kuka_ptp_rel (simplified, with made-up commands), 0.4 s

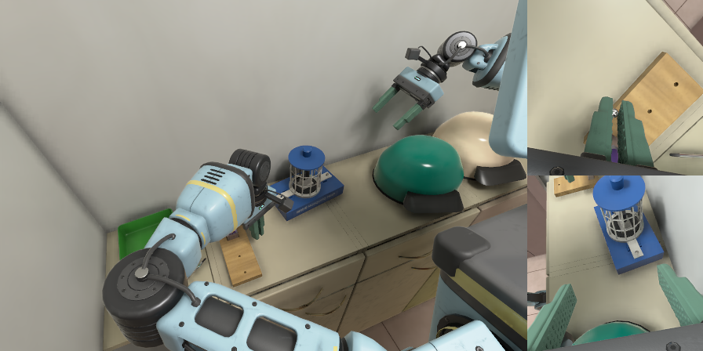R joints 114 39 -84 81 -53 69 -51, 561 -106 253, 0 72 -70, 100 0 0, 80. L joints 115 55 -103 103 95 -88 -104, 459 311 78, -11 3 -99, -48 87 8, 7. Torso joints 468. Base. Camera 56 400 690, 68 -20 -71, -34 -94 -6

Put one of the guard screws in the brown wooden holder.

R: PTP_REL {A1 -0.13, A2 -0.04, A3 -0.04, A4 -0.07, A5 0.00, A6 -0.03, A7 -0.07}
L: PTP_REL {A1 -0.95, A2 3.21, A3 -1.94, A4 1.64, A5 0.16, A6 -7.17, A7 -38.83}
L: GRIP(4.8)
